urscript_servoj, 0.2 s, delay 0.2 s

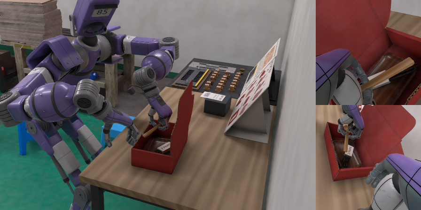R joints 71 77 -22 99 105 -80 -37, 469 -358 173, 0 0 -100, 59 80 0, 52, tips 15 14 124, 21 80 125, 4 80 125, -13 81 122. L joints 124 10 -98 102 61 -80 88, 489 -95 92, -10 2 -99, -98 15 11, 2, tips 17 -34 106, 18 -57 107, 6 -45 63, -10 -43 56. Torso joints 375. Base. Camera 971 -1167 764, -37 82 -43, 90 43 4
servoj([1.2321, 1.3473, -0.3898, 1.7348, 1.8412, -1.3945, -0.6387]) # right
rq_move(118) # right
set_thumb([0.015, 0.014, 0.124]) # right
set_index([0.021, 0.080, 0.125]) # right
set_middle([0.004, 0.080, 0.125]) # right
set_ring([-0.013, 0.081, 0.122]) # right
servoj([2.1699, 0.1705, -1.7060, 1.7775, 1.0682, -1.3975, 1.5341]) # left
rq_move(251) # left
set_thumb([0.017, -0.034, 0.106]) # left
set_index([0.018, -0.057, 0.107]) # left
set_middle([0.006, -0.045, 0.063]) # left
set_ring([-0.010, -0.043, 0.056]) # left
set_torso([0.375])
set_base([0.000, 0.000, 0.0000])

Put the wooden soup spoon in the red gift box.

rq_move(117) # right
set_thumb([0.015, 0.013, 0.124]) # right
set_middle([0.004, 0.081, 0.125]) # right
servoj([2.1509, 0.1710, -1.7188, 1.7826, 1.0361, -1.3906, 1.5573]) # left
rq_move(255) # left
set_thumb([0.018, -0.045, 0.101]) # left
set_index([0.021, -0.046, 0.100]) # left
set_ring([-0.010, -0.043, 0.057]) # left
set_base([0.000, 0.000, -0.0001])
